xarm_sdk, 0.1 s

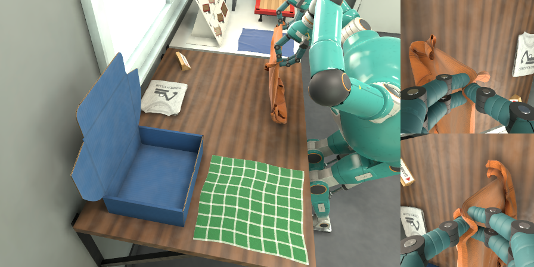R 411 -139 275, 39 0 -92, -92 0 -39, 0, tips 0 -5 142, 12 8 144, -12 7 144. L 412 132 276, 39 0 -92, 92 -2 39, 0, tips 0 5 142, 12 -6 144, -12 -7 144. Base. Camera 514 1051 825, 13 -68 -72, -98 -20 1
right.set_servo_cartesian([411.2, -138.9, 275.2, -157.3, 0.0, -90.2])
right.set_gripper_position(0)
right.move_thumb(0.0, -5.2, 141.9)
right.move_index(11.5, 8.4, 144.4)
right.move_middle(-11.5, 7.4, 144.3)
left.set_servo_cartesian([411.8, 132.1, 275.6, 157.0, -0.2, 88.8])
left.set_gripper_position(0)
left.move_thumb(0.0, 5.5, 142.4)
left.move_index(11.5, -5.6, 144.1)
left.move_middle(-11.5, -6.5, 144.3)
base.move(0.0, 0.0, 0.0)

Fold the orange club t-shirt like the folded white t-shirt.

right.set_servo_cartesian([397.2, -138.7, 292.3, -155.7, -0.2, -89.7])
right.move_thumb(0.0, 18.8, 125.9)
right.move_index(11.5, -11.8, 134.1)
right.move_middle(-11.5, -12.2, 134.2)
left.set_servo_cartesian([396.6, 133.0, 292.7, 155.4, 0.0, 89.3])
left.move_thumb(0.0, -19.5, 125.4)
left.move_index(11.5, 13.9, 133.9)
left.move_middle(-11.5, 14.2, 133.3)
base.move(0.2, 0.2, 0.0)
